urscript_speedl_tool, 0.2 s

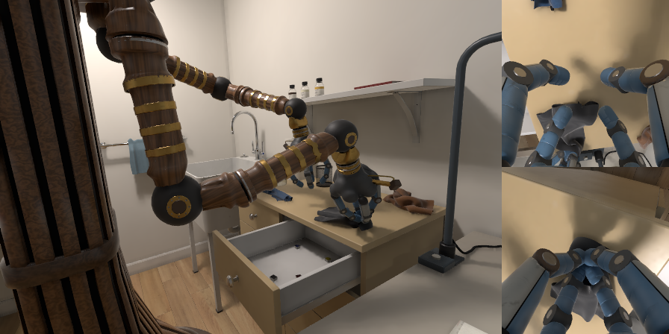R 315 304 720, 34 89 31, -94 32 12, 4, tips 0 -11 180, 10 -1 180, -2 13 181, -11 2 183. L 218 249 955, 17 98 -2, 27 -3 96, 60, tips 0 39 179, 40 0 179, 0 -40 179, -40 0 179. Base. Camera 494, -1 18 98, 100 7 0

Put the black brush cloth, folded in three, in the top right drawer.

speedl(in_tool([-0.027, 0.011, 0.044, -0.09, 0.21, 0.13]), a=5) # right
rq_move(255) # right
set_thumb([0.000, 0.000, 0.000]) # right
set_index([0.000, 0.000, 0.000]) # right
set_middle([0.000, 0.000, 0.000]) # right
set_ring([0.000, 0.000, 0.000]) # right
speedl(in_tool([0.000, 0.000, 0.000, 0.00, 0.00, 0.00]), a=5) # left
rq_move(177) # left
set_thumb([0.000, 0.000, 0.000]) # left
set_index([0.000, 0.000, 0.000]) # left
set_middle([0.000, 0.000, 0.000]) # left
set_ring([0.000, 0.000, 0.000]) # left
set_base([0.000, 0.000, 0.00])
